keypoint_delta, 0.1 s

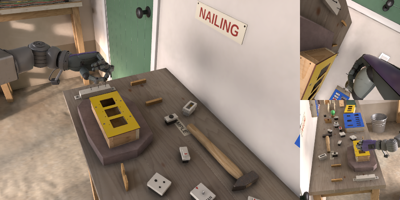R -123 437 654, 73 23 -65, 66 1 75, 0, tips 18 42 102, 20 51 102, 5 53 106, -9 30 71, -17 31 63. Base. Camera 601, 2 62 79, 100 -3 0

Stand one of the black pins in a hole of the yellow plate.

R528503461510495508509495509t500503499i501496497m500500500r500500499l501500500 B500500500
